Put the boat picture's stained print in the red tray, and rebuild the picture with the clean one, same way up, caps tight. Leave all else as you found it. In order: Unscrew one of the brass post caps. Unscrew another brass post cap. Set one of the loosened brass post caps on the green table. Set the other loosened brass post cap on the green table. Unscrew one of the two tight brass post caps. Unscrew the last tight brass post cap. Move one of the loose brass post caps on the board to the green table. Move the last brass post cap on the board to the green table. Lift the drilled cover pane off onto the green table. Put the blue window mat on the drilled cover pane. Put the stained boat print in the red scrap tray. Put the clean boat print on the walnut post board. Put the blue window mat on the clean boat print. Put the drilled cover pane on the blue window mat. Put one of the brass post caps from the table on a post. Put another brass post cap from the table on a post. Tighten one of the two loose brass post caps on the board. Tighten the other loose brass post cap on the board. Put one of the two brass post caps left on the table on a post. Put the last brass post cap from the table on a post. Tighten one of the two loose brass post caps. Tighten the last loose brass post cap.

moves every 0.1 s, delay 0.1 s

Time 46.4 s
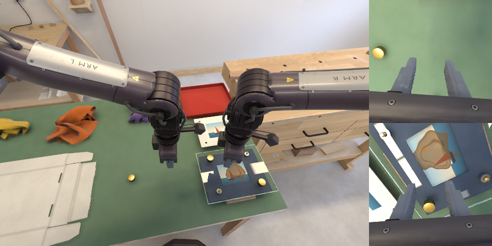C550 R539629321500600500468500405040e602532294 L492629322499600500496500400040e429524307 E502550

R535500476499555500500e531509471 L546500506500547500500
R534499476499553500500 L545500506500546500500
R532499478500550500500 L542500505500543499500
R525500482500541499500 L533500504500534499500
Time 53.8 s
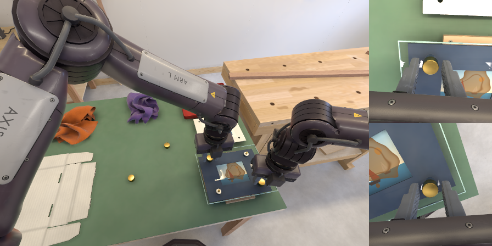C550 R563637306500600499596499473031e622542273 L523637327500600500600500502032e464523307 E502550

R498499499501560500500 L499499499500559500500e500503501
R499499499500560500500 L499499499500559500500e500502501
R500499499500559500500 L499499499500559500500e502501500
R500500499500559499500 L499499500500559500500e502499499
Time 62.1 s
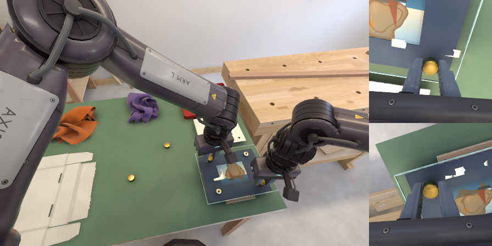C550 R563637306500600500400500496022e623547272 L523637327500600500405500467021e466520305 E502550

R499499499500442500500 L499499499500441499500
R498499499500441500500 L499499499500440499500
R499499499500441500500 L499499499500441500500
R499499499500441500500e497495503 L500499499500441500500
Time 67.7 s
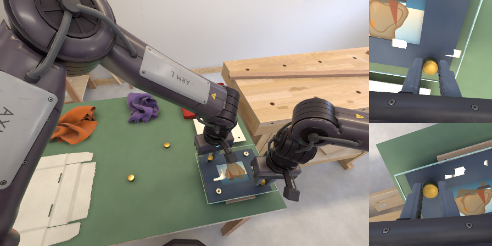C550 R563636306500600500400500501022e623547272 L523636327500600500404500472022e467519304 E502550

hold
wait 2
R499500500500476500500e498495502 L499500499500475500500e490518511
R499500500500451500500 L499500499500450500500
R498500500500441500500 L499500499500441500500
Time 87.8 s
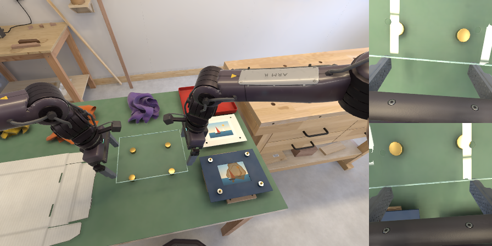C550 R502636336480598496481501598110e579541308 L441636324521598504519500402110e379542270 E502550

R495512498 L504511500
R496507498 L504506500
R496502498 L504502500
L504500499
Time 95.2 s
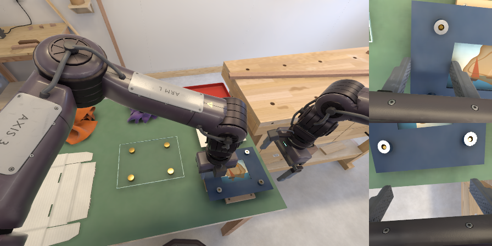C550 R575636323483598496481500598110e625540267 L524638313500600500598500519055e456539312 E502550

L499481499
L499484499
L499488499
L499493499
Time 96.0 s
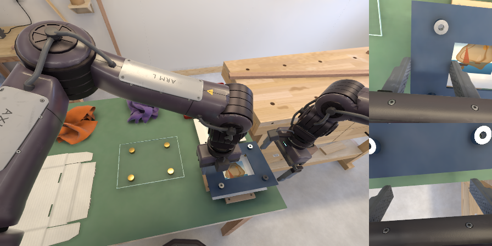C550 R575636323483598496481500598110e625540267 L524630313500600500598500519055e455534312 E502550

L491499500e495497500
L487500501e492496500
L483499502
L480499503
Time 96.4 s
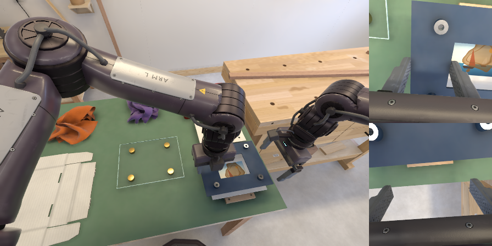C550 R575636323483598496481500598110e625540267 L520630314500600500598500519055e452533312 E502550

L477499503
L475500503
L474499504
L474499504
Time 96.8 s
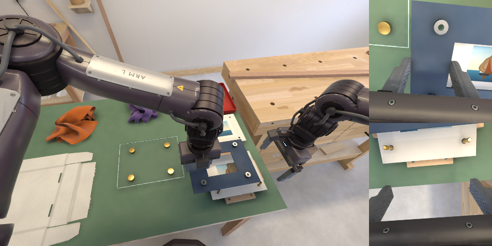C550 R575636323483598496481500598110e625540267 L510630315500600500598500519055e443533312 E502550

L474499504
L473500504
L473499504
L474499504
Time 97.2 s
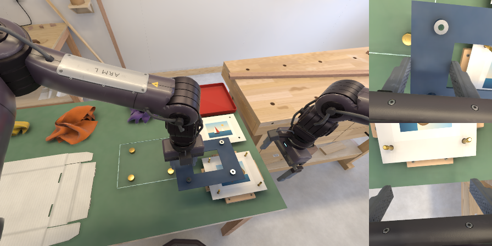C550 R575636323483598496481500598110e625541267 L499630318500600500598500519055e432532310 E502550

L474499504
L474499504e479496493
L474499504
L474499503
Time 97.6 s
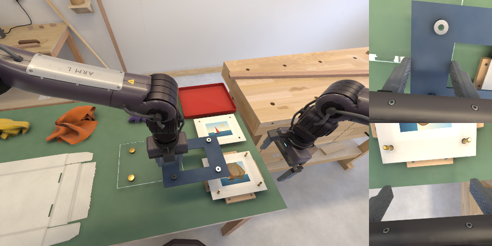C550 R575636323483598496481500598110e626541267 L488630320500600500598500519055e422531308 E502550

L473500504
L473500504
L474499504
L474499504
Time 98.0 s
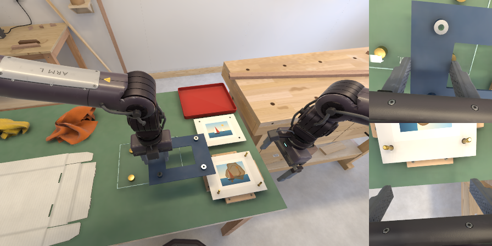C550 R575636323483598496481500598110e626541267 L476630322500600500598500519055e412531303 E502550

L474499504
L473499503
L473499504e484498488
L474500504
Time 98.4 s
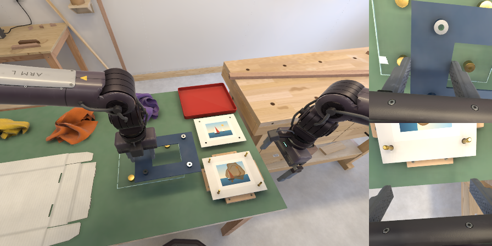C550 R575636323483598496481500598110e626541267 L465630323500600500598500519055e403532298 E502550

L476501504
L477503503
L480506503
L484510502
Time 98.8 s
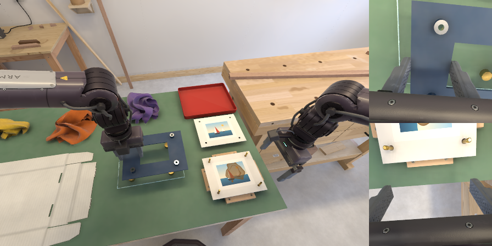C550 R576636323483598496481500598110e626541267 L455631325500600500598500519055e396532292 E502550

L488513501
L492513501
L496513500
L498512499
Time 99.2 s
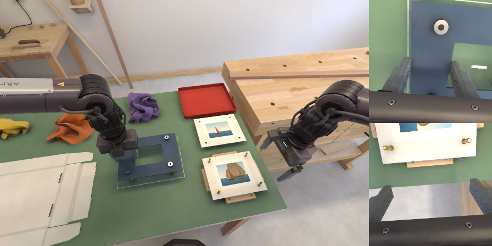C550 R576636323483598496481500598110e626541267 L450637326500600500598500519055e394535291 E502550

L500509499
L500505499
L500502499
hold
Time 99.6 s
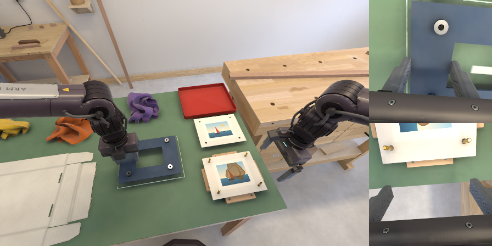C550 R576636323483598496481500598110e626541267 L450641326500600500598500519055e394537292 E502550

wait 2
L500500499
L500502499
L499505499
L499506498
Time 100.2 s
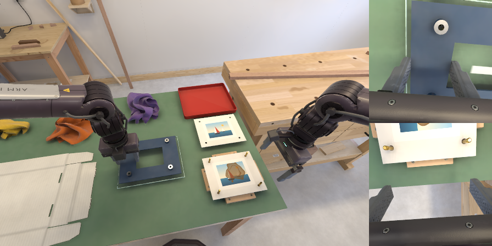C550 R576636323483598496481500598110e626541267 L450641326500600500598500519055e395537292 E502550

L500506498
L500504499
L500502499
L500501499
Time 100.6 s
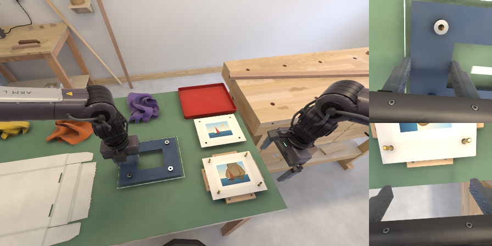C550 R576636323483598496481500598110e626541267 L450644326500600500598500519055e395539293 E502550

hold
hold
hold
L500500499500501500510
L500500499500501500507
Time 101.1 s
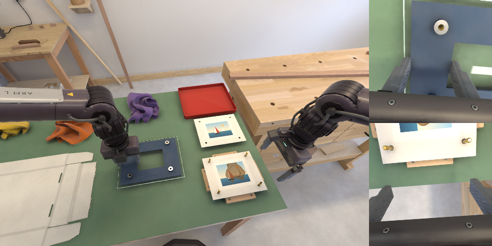C550 R576636323483598496481500598110e626541267 L450645326500600500598500519055e395539293 E502550

hold
hold
hold
L499499499
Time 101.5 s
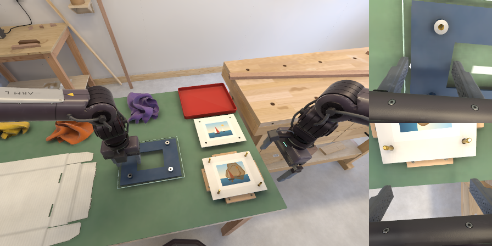C550 R576636323483598496481500598110e626541267 L450645326500600500598500518062e395539293 E502550

L499495499e501494500
L499488499
L504479498500503500540
R499499499 L512472496501508500540
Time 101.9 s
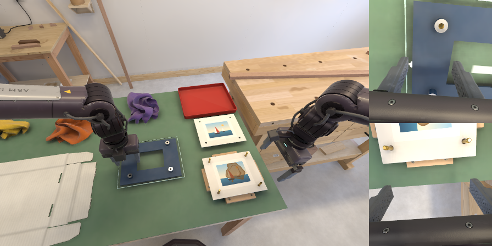C550 R576636323483598496481500598110e626541267 L450641326500600500598500518062e395537292 E502550

R497499498 L526473493502517500540
R496499498 L541480490503528500540
R496500498 L553487488504536500540e534487522
R496500498 L559492487504541499531e539487523
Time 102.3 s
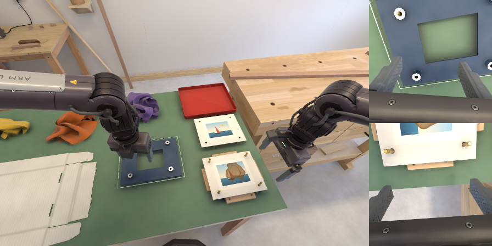C550 R574636323483598496481500598110e626540268 L464631323500600504599500485086e400531295 E502550

R496499498 L561496485504542498500e543491522
R495499498 L561499484504542497500e543496520
R494499498 L561502484503542496500e544498517
R494499498 L561504485503542495500
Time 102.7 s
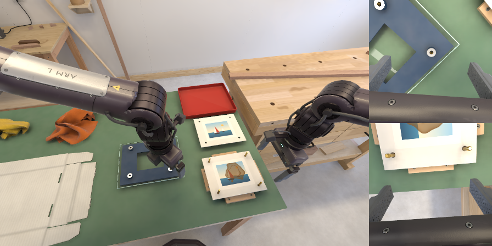C550 R572636322483598496481500598110e625540268 L491630317507599507570500429110e418527305 E502550

R495500498 L555507486502538496500
R496500499 L545510488501531496500
R497500499 L530511491501521497500
R497501499 L515510495501511498500
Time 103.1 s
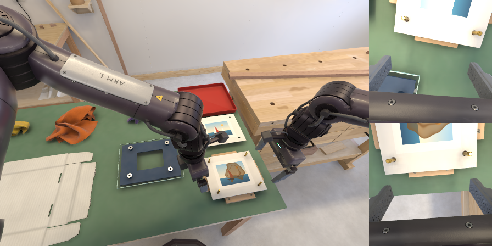C550 R571636322483598496481500598110e624540269 L513634312516599504525500403110e436528310 E502550

L504507498500504499500
L499503499500501499500
hold
hold
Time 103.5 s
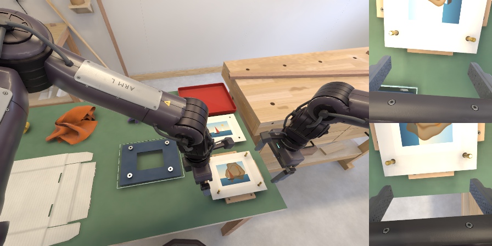C550 R570636322483598496481500598110e624540270 L516636311517598503518500402110e440530311 E502550

hold
hold
R499502499 L500502499
R498505499 L500506499
R498510499 L500510499
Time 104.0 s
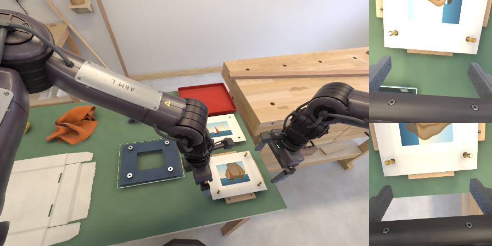C550 R570637322483598496481500598110e624541270 L516637311517598503518500402110e440531311 E502550

R498513499 L500513499
R498513498 L501512499
R497510498 L501510499
R496506498 L501506500
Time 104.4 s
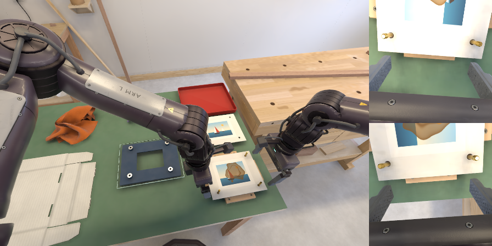C550 R570643321483598496481501598110e624542271 L517643311517598503519500402110e441534312 E502550

R496502499 L502503500
R495500499 L503500500
R495499498 L503499499
R496499498 L502499499
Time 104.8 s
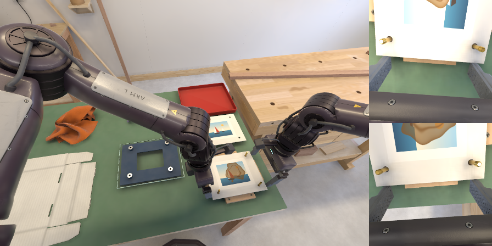C550 R568644321483599496481500598110e623543273 L518644312517599503519500402110e443536312 E502550

hold
L503499500
hold
hold
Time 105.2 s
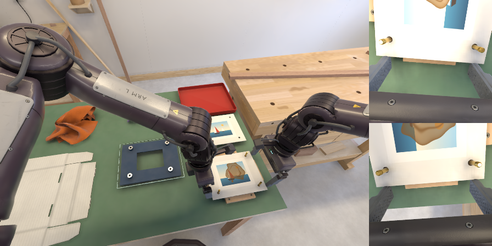C550 R568644321484599497482500598110e623543273 L518644312516599503519500402110e444536313 E502550

R496497498 L502498500
R496495498 L502495500
R496491498 L502491500
R496488498 L502488500
